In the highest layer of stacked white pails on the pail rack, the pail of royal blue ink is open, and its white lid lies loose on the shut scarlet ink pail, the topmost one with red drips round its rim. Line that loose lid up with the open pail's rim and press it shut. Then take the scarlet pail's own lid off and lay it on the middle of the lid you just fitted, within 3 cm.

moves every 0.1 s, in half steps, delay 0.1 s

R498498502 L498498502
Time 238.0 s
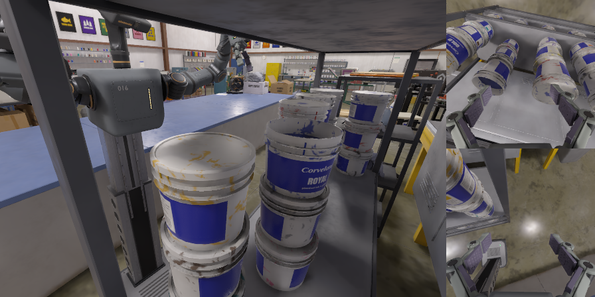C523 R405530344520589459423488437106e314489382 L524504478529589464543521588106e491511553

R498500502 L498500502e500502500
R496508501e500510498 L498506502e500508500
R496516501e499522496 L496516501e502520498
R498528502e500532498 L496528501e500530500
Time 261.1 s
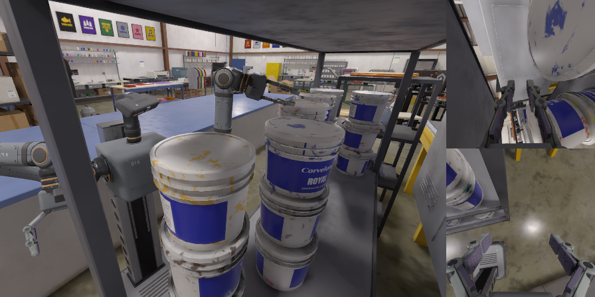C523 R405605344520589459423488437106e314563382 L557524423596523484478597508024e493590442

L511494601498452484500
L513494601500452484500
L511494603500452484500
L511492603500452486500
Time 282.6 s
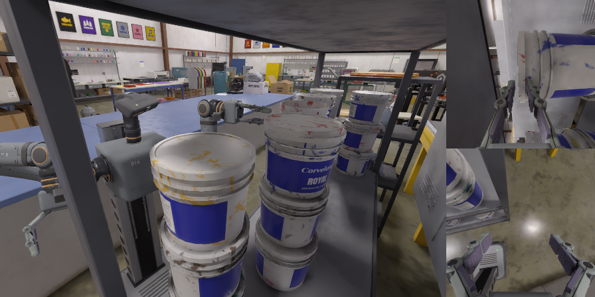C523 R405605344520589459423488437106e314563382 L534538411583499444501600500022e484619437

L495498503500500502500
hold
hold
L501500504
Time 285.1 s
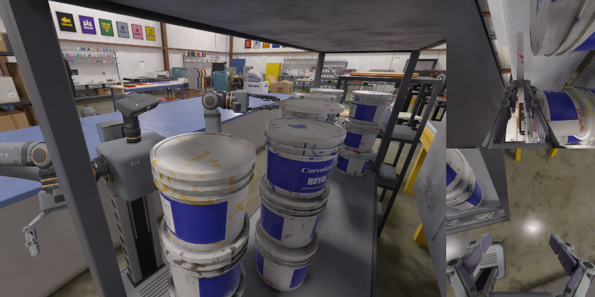C523 R405605344520589459423488437106e314563382 L547532436599500488500600500012e490612439

L548498586500454500500
L546498586500452498500
L546498584500452498500
L544498584500454498500
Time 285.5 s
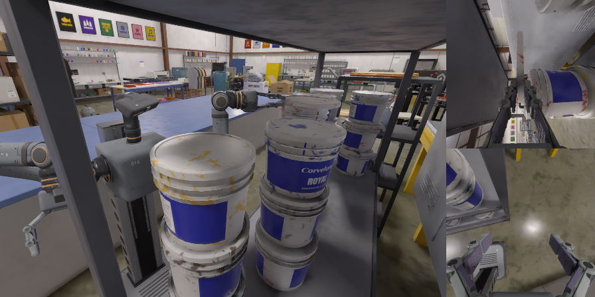C523 R405605344520589459423488437106e314563382 L555532449599500515500600500012e495612444

L544500582500454500500
L537500574500460500500
L531502561500466500500
L522510544500476498500
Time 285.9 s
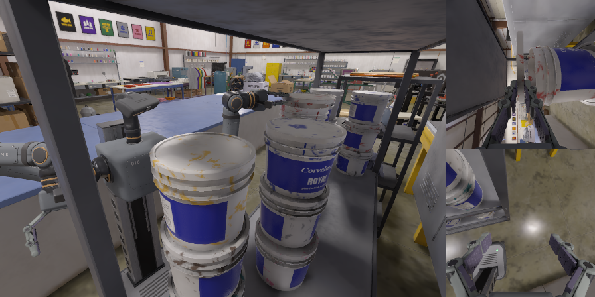C523 R405605344520589459423488437106e314563382 L563532463591500541500600500012e501611450

L514518528500484498500
L505528517
L501528508500496500500
L499522504
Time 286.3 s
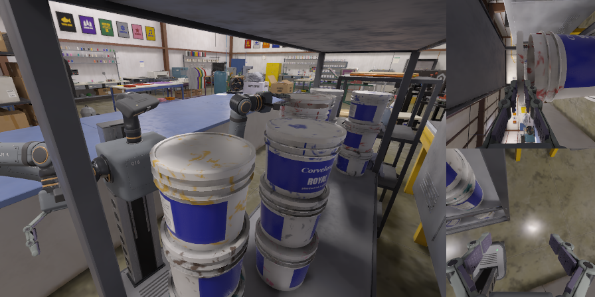C523 R405605344520589459423488437106e314563382 L566535469586499551501600501012e503613454

L499510504
hold
hold
hold
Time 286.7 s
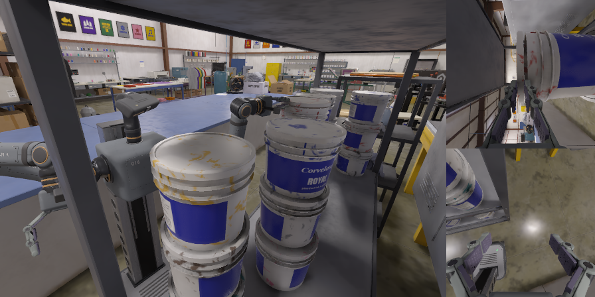C523 R405605344520589459423488437106e314563382 L566537469586500551500600501012e503616455

hold
hold
L498498502
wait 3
L498506502
L496512501
hold
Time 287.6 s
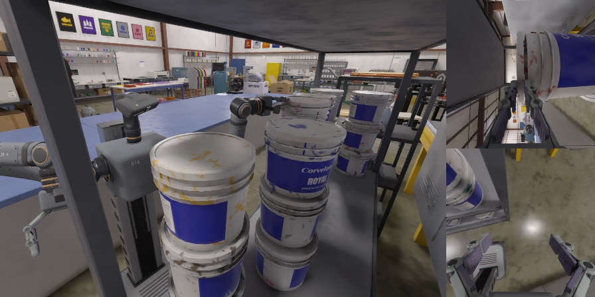C523 R405605344520589459423488437106e314563382 L566538469586500551500600500012e503616454

hold
hold
hold
L499500504498500500514
hold
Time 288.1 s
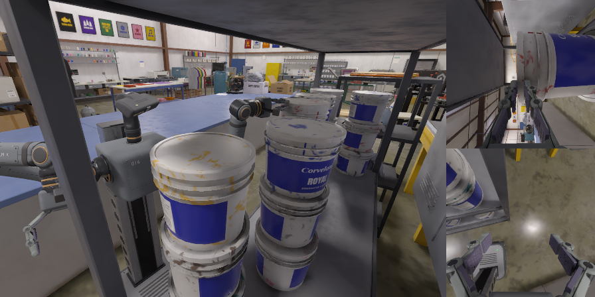C523 R405605344520589459423488437106e314563382 L566539469586500551500600500012e503617454

hold
hold
hold
L498498502
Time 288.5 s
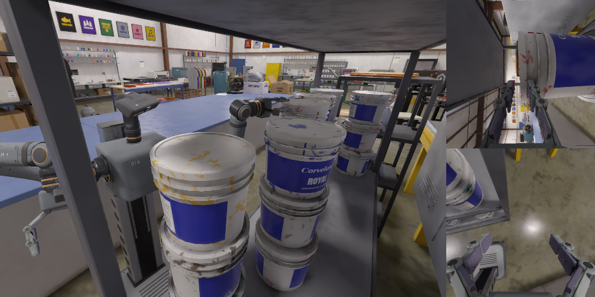C523 R405605344520589459423488437106e314563382 L566539469586500551500600500026e503618455

hold
hold
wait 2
L498502502
L494504501
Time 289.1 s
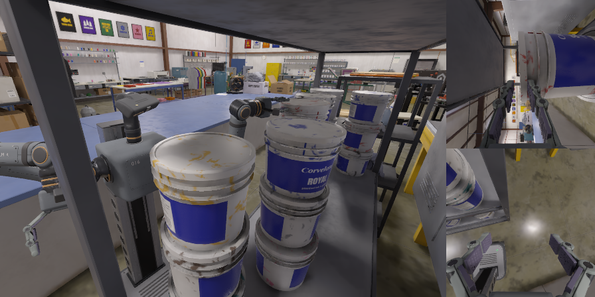C523 R405605344520589459423488437106e314563382 L565539469586500551500600500026e503617454

L486504496
L477498492
L474480488
L476460488500502502474
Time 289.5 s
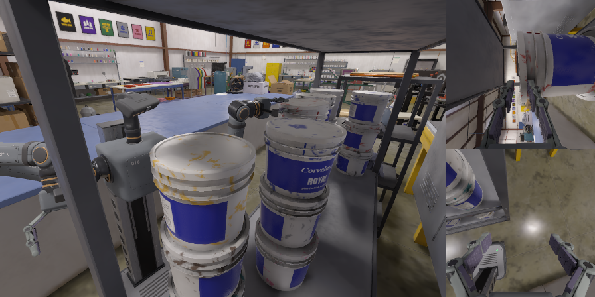C523 R405605344520589459423488437106e314563382 L564540468586500551500600500026e501618453

L479434489499506504500
L483420489501514506500
L487424480501522508500
L489440464500528510500
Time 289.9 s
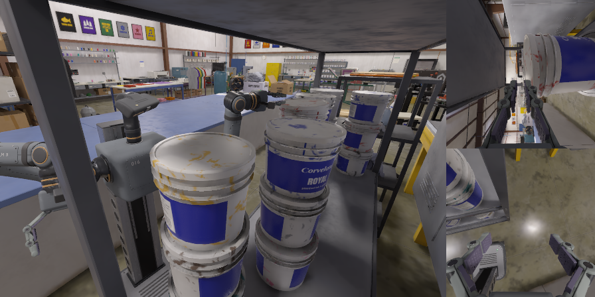C523 R405605344520589459423488437106e314563382 L560531465587502549498600500007e500609448

L493466440500534512500
L496488420500538512500
L496504408500540514500
L497508402500542516500
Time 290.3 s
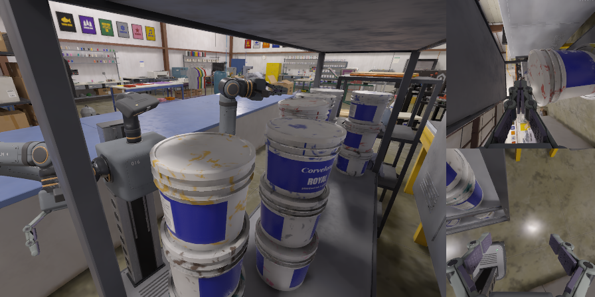C523 R405605344520589459423488437106e314563382 L559524456594508532491600501000e498599445

L495510402502544516500
L495508402502544516500
L495508402502544516500
L495508402499544518500
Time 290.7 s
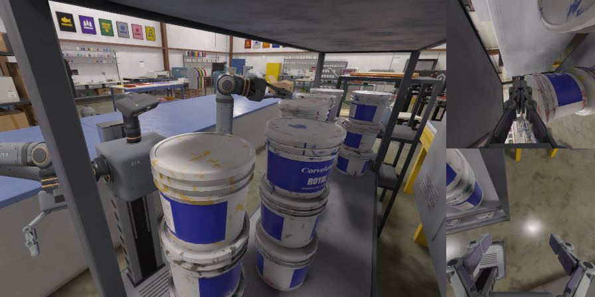C523 R405605344520589459423488437106e314563382 L559525439598517508482598505000e495595442

L495510400499544518500
L495510400499544518500
L495510400500544516500
L495508402500544516500
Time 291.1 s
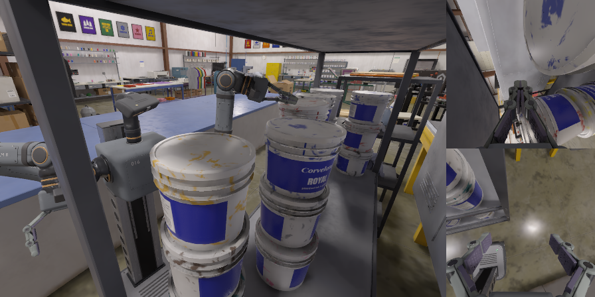C523 R405605344520589459423488437106e314563382 L558527421595527484474596510000e494591442

L494510404500544516500
L494508408500542516500
L494510420500538514500
L496510437498530512500
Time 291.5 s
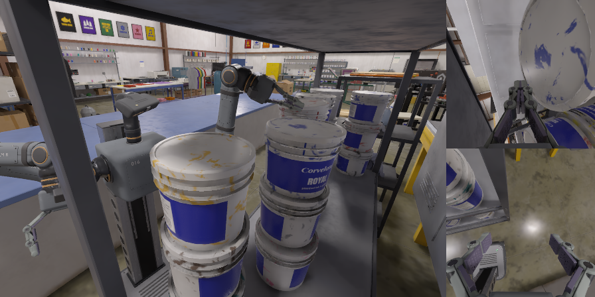C523 R405605344520589459423488437106e314563382 L557529404585536462468593518000e494585443

L498514459499522508500
L499518478
L501524492
L500526500
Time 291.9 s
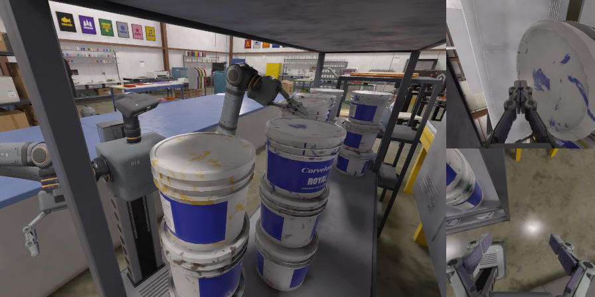C523 R405605344520589459423488437106e314563382 L557531394576541450466591523000e494583444

L500526502498502500500
L499524504
L497516506
L495506509
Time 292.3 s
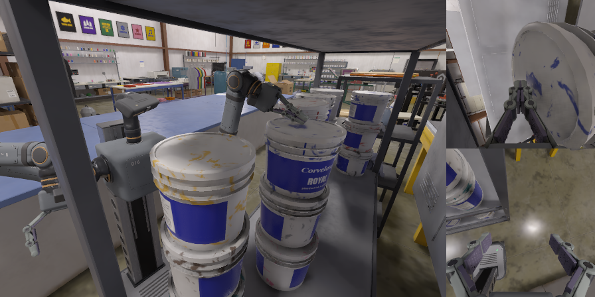C523 R405605344520589459423488437106e314563382 L557536394576540449467591523000e495589443

L493502507
L495502507502500502500
hold
hold
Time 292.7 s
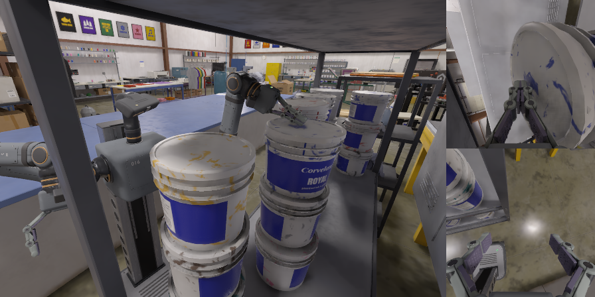C523 R405605344520589459423488437106e314563382 L556536394576540448467592522000e495590443

hold
L495504505
L493504507
L493506507
hold
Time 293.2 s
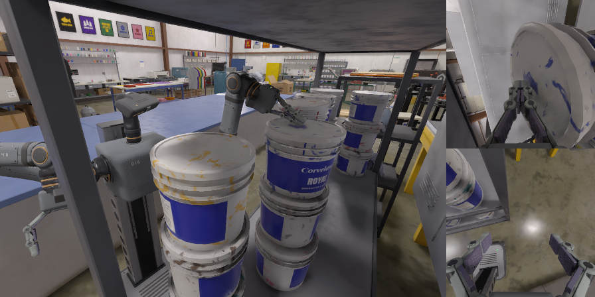C523 R405605344520589459423488437106e314563382 L556536394576540448467592522000e495590443

hold
hold
L495510505
L495514507
